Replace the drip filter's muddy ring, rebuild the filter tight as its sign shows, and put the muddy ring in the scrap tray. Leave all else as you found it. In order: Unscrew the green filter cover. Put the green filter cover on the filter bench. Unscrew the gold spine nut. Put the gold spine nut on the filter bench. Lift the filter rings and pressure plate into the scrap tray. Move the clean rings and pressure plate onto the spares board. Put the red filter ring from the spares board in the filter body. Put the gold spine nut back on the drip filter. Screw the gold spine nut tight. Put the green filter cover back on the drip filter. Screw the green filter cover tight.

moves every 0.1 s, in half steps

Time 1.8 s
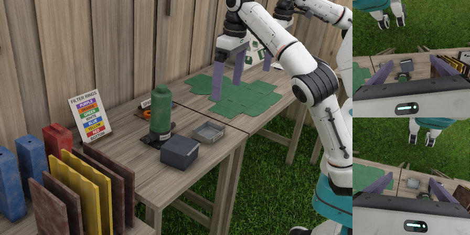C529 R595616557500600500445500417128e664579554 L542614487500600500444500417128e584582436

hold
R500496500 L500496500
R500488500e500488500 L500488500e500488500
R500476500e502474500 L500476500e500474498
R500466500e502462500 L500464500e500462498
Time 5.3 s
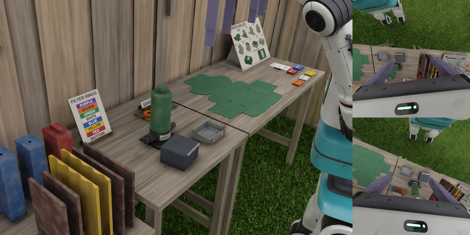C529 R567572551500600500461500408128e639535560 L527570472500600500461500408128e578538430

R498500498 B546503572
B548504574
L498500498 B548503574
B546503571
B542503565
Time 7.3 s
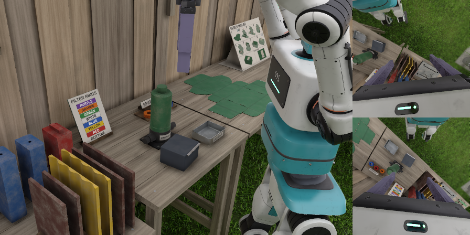C529 R510573519500600500489500401112e569535556 L505570430500600500500500400128e568538410

R488532527500580500460e483516550
R488538531500596500472e483518552
R488542531500604500500e487520551
R486544530498606502500e492518545
R486542532498606500500e495514538
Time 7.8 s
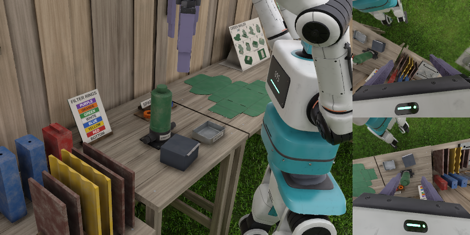C529 R506585528500600500412499453063e565539569 L505570430500600500500500400128e568538410

R488542533500606500500e495512534
R488542533500604500500e493516533
R488542533500604500500e493518533
R486542532500606500500e494516531
R486542530500606500500e494516529
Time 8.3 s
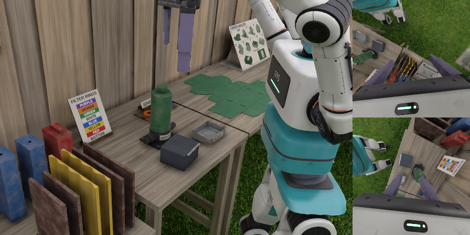C529 R502597537500600500412500548062e563544578 L505570430500600500500500400128e568538410

R488544531500606500500e494522531
R488544533500606500500e494524531
R488542533500606502500e494522529
R488542533500606500500e494522527
R486542530500604500500e490526529
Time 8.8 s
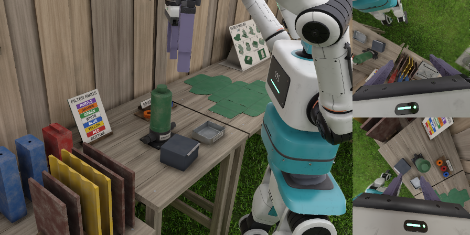C529 R499609545500600500493500600062e561550586 L505570430500600500500500400128e568538411

R486542530500604500500e490528529
R486542530500606500500e493526525
R488542533500606500500e495528525
R488542533500606500500e492532527
R488542533500606500500e495528524
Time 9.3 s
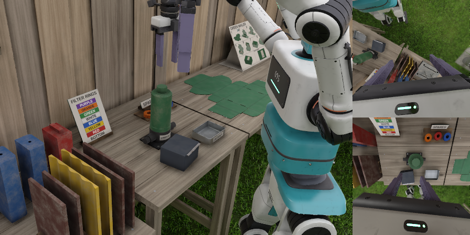C529 R495620554500600500579500561062e558557593 L505570430500600500500500400128e568538411

R488544533500606500500e495526522
R488544531500604500500e493528521
R486542530502604500500e493528519
R486540530502600500500e494528517
R488536529500592500500e498524516
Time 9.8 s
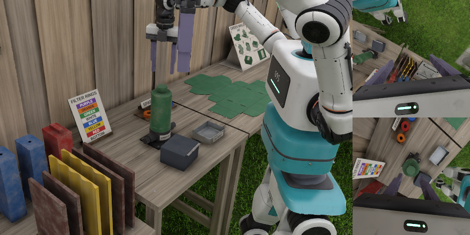C529 R491632562500600500595500470062e557565599 L505570430500600500500500400128e568538410

R491526521500568500500
R494516513500542500500
R497508504500520502500
hold
hold
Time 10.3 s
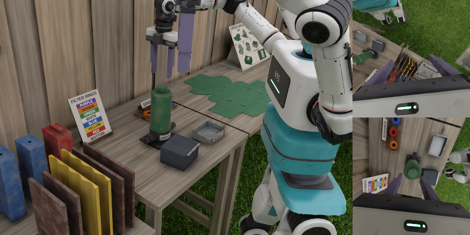C529 R490635565500600500583500445062e557567600 L505570430500600500500500400128e568538411

R500498500500500500500
hold
R500500500
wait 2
R502518498500498500500
R506536497500496498500
R506556497500496498500
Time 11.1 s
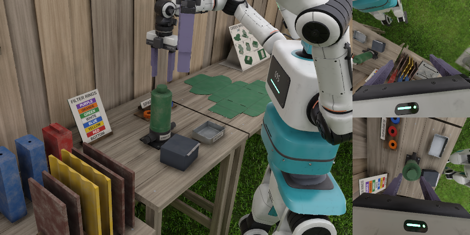C529 R491640564500600500584500446062e556568601 L505570430500600500500500400128e568538411

R505566497500496500500
R502558498
R502542500500502500500
R500524500
R500510500500502500460
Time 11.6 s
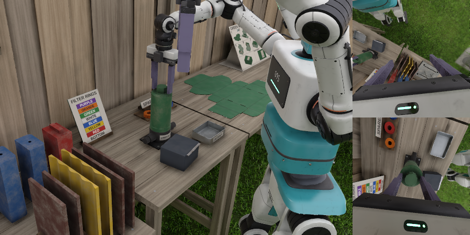C529 R492652564501600500584500446062e555573602 L505570430500600500500500400128e568538411

R500502500500498500460
R500500500500496500460
hold
R500500500500500500460
R502500500500500500460
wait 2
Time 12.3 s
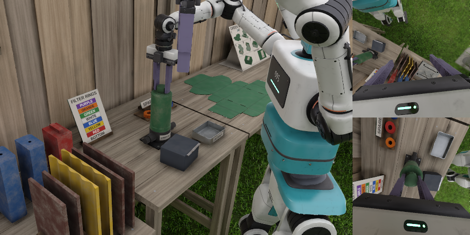C529 R492652564500600500585500448041e555573602 L505570430500600500500500400128e568538411

hold
hold
R500500500500474500500
R500498500500442500500
R502498500500412500500
R502498500500390500500e501508506
